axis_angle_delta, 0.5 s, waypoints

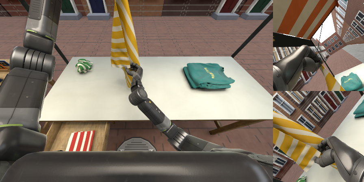R 515 49 1079, 74 67 -5, 68 -74 0, 22, tips 15 28 124, 21 65 125, 4 65 125, -13 66 121, -28 68 109. L 568 71 1411, 8 -86 -50, -5 50 -86, 0, tips 11 -42 124, 21 -46 124, 2 -49 127, -13 -47 122, -27 -49 109. Base. Head 0 54. Camera 68 2 1446, 58 0 -81, 0 -100 0

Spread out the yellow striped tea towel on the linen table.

right position: 0.0 0.0 0.0; gripper: 2.2; thumb: 0.0 0.0 0.0; index: 0.0 0.0 0.0; middle: 0.0 0.0 -0.1; ring: 0.0 -0.1 0.0; little: 0.0 0.0 0.0
left position: 0.0 0.0 0.0; thumb: 0.8 -3.0 -1.5; index: -0.3 1.6 -0.8; middle: 0.3 1.1 -0.6; little: 0.0 0.0 0.0
base: 0.0 0.0 0.0
head: -0.1 0.0
